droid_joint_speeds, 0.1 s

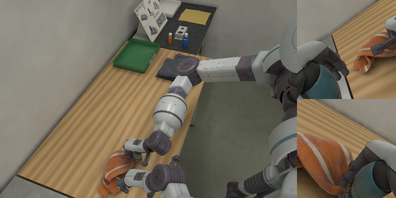R joints 78 25 -92 107 20 -96 106, 640 25 50, 8 -3 -100, 93 -37 9, 0, tips 22 45 154, 31 65 155, 6 64 156. L joints 63 70 -61 135 39 -69 60, 547 242 187, 0 -1 -100, -99 14 0, 71, tips 22 -13 153, 30 -104 155, 6 -104 154. Torso joints 514. Base. Camera 398 674 1136, 17 -69 -70, -97 -24 0

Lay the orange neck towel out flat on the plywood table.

[0.08, 0.12, 0.03, 0.24, 0.05, -0.01, -0.13, 1.00, 0.000, 0.000, 0.000, 0.000, 0.000, 0.000, 0.000, 0.000, 0.000, 0.00, 0.01, 0.00, 0.00, 0.00, 0.00, 0.00, 0.41, 0.000, 0.000, 0.000, 0.000, 0.000, 0.000, 0.000, 0.000, 0.000, -0.001, 0.000, 0.000, 0.00]
